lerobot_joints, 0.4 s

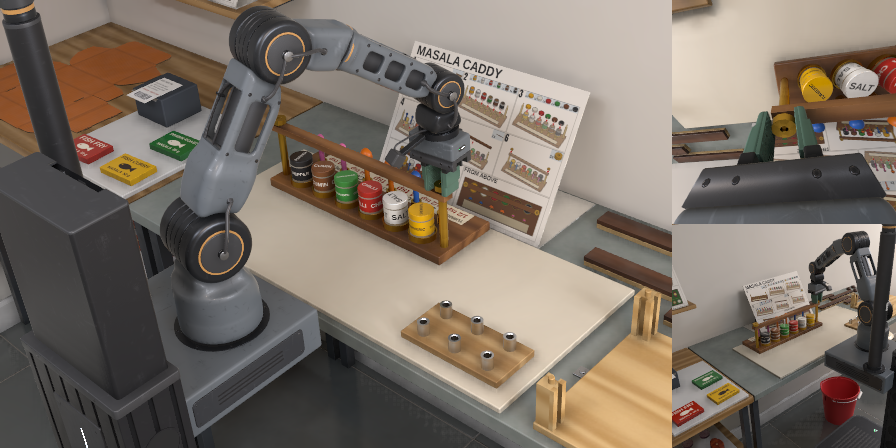R joints 14 23 103 0 54 164, 498 -108 167, 1 -1 -100, -4 100 -1, 27. Torso joints 504. Base. Camera -656 -1101 1096, 56 62 -55, 70 -71 -9
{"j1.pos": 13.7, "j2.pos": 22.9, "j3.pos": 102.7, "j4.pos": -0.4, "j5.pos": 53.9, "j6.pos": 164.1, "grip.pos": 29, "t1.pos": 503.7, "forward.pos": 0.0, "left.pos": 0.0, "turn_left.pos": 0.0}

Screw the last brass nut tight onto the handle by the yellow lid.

{"j1.pos": 13.8, "j2.pos": 22.9, "j3.pos": 102.7, "j4.pos": 0.2, "j5.pos": 54.0, "j6.pos": 165.7, "grip.pos": 45, "t1.pos": 503.7, "forward.pos": 0.0, "left.pos": 0.0, "turn_left.pos": 0.0}
